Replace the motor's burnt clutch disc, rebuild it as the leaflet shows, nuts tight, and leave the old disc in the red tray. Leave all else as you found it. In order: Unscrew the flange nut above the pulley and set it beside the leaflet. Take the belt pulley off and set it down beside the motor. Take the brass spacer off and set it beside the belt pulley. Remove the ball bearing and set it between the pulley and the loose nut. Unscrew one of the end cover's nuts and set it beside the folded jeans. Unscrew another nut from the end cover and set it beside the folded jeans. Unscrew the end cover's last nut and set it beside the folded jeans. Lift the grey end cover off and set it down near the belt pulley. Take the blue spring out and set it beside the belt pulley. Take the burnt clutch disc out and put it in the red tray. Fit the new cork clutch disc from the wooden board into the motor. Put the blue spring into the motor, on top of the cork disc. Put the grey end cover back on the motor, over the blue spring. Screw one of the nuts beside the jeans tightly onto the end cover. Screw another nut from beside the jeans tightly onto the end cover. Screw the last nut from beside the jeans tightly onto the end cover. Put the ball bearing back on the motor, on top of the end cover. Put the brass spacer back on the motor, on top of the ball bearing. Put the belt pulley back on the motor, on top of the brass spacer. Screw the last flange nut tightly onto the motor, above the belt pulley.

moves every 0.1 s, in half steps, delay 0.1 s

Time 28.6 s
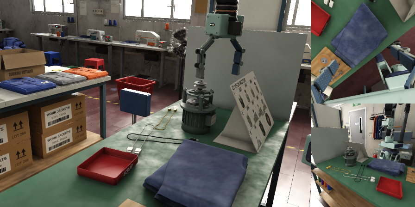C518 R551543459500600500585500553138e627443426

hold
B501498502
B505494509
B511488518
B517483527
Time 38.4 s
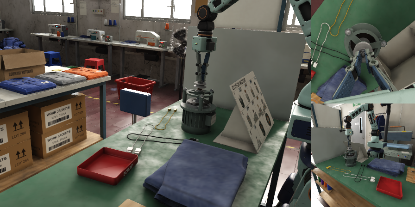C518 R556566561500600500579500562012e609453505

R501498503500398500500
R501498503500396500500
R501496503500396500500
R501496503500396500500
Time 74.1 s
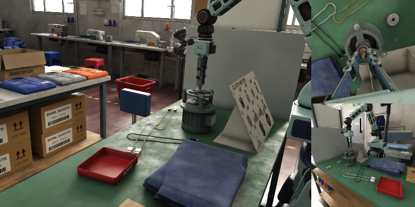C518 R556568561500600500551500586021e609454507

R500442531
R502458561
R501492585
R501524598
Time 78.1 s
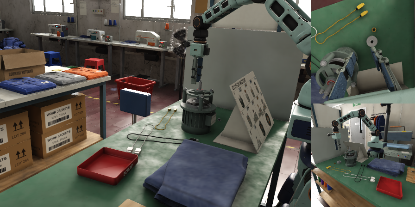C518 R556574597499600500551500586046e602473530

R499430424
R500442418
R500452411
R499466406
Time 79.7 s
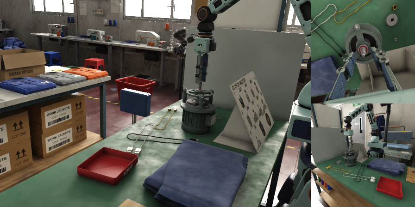C518 R555568561500600500551500586046e610454507

R500540500
R500526500
R500512500
hold
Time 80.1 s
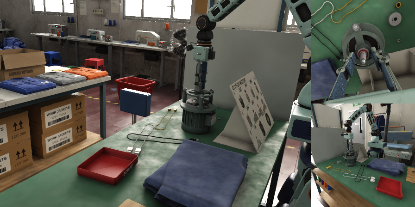C518 R556576561500600500552500586046e607456509

hold
R500500500500500500460
R500500500500500500460
R500500500500500500460
R500500500500500500466
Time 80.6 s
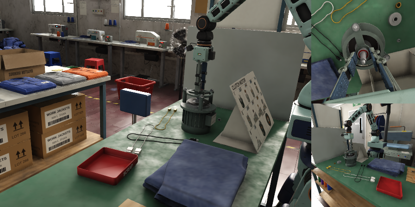C518 R556576561500600500551500586034e607456509

hold
hold
hold
hold
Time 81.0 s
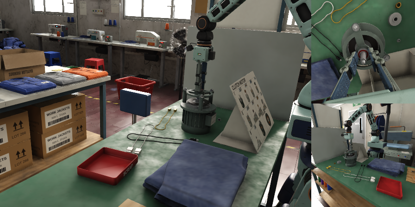C518 R556576561500600500551500586033e607456509

R500472500
R500442500
R501424498
R503424504
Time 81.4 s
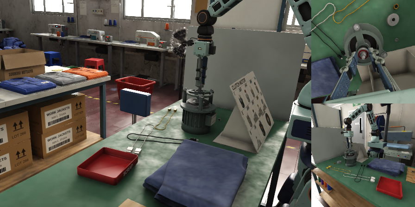C518 R555568561500600500551500586033e609454508

R515436525
R532454549
R545486568
R551516578
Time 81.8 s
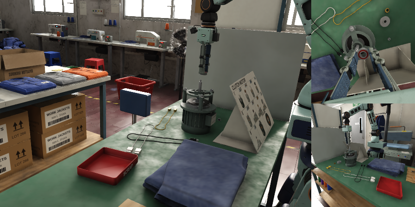C518 R560556568500600500551500586033e614452506

R549540579
R547554574
R540568564
R533578551
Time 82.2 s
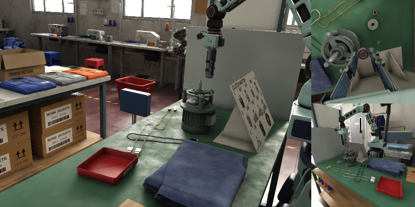C518 R571565584500600499551501586033e613456516

R524590538
R517594528
R512600521
R509600518
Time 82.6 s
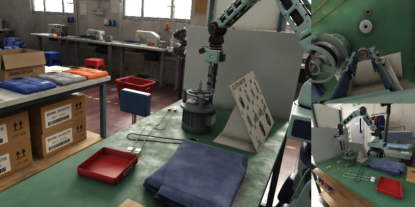C518 R576585592500600500551500586033e610464526

R508598515
R511600514
R510598516
R509594513
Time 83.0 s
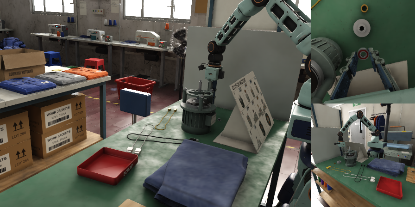C518 R578607596500600500551500586033e607476536

R505576507
R501554503
R500532500
R500522500
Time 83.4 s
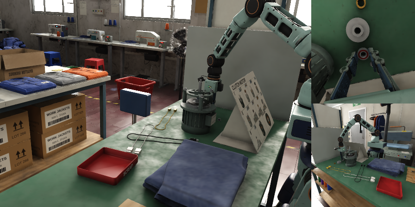C518 R579622597500600500551500586033e604486543

R500510500
hold
hold
R500502500500500500513
hold
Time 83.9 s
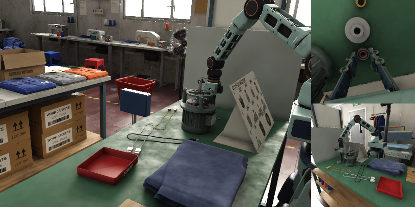C518 R579624597500600500551500586033e604488544

hold
hold
R501490498500504500500
R499472497500512500500
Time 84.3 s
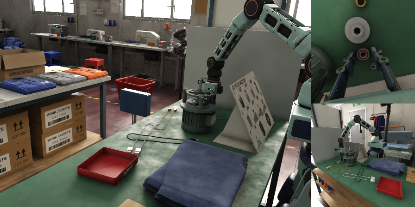C518 R579624597500600500552500586046e604488544

R498458499500522500477
R498454499500532500500
R500454496500536500500
R499456493500538500500
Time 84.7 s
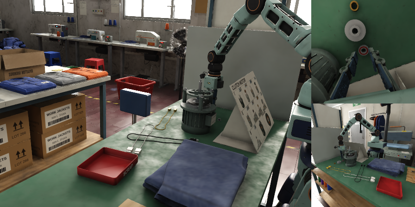C518 R579615597500600500567500574028e604483540

R499456493498538499500
R496456494498538499500
R496456494500538500500
R497456492500538500500
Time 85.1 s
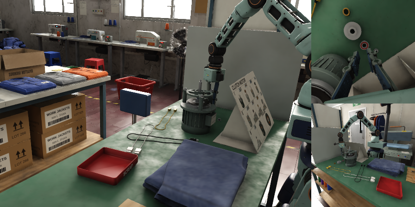C518 R578606595500600500585500552023e603477535

R500456491498536499500
R500456491498536499500
R499456493500538500500
R497456492500538500500
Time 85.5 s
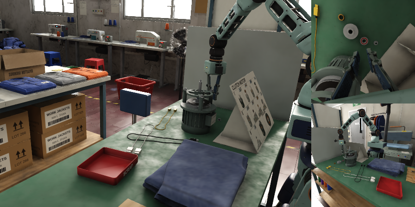C518 R578596593500600500596500526023e602472529

R497456492500536500500
R498456495500538500500
R497456492498538499500
R497456492498536499500
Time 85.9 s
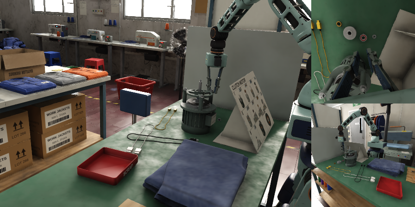C518 R578586592500600500600500498023e602467523

R497458492500536500500
R498458490500538500500
R498462486500538500500e493488472
R495466482500538500500
